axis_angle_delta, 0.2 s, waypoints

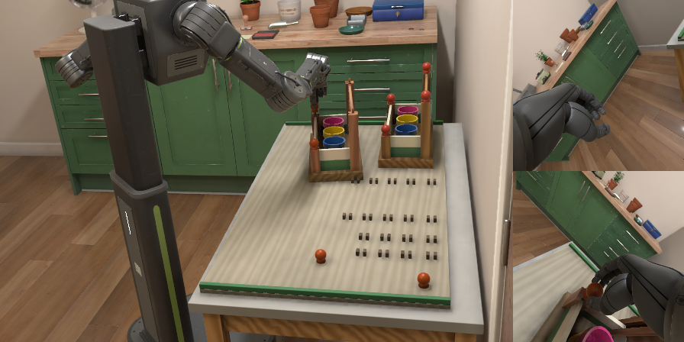R 568 25 157, 0 5 -100, 62 79 3, 20, tips 12 23 104, 20 56 105, 5 57 105, -9 36 47, -18 35 42. L 241 496 248, -1 3 -100, -90 -43 0, 16, tips 12 -25 105, 20 -53 106, 5 -54 105, -8 -34 56, -18 -33 50. Base. Camera -662 -1671 910, 45 79 -43, 84 -54 -10

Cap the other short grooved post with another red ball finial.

right position: 0.0 0.0 -0.6; gripper: 0.6; thumb: 0.2 2.0 -0.7; index: -0.2 -1.1 -0.4; middle: 0.0 -0.9 -0.4; ring: 0.0 0.0 0.0; little: 0.0 0.0 0.0
left gripper: 1.5; thumb: 0.0 0.0 0.0; index: 0.0 0.0 0.0; middle: -0.1 0.0 0.0; ring: 0.0 0.0 0.0; little: 0.0 0.0 0.0
base: 0.0 0.0 0.0
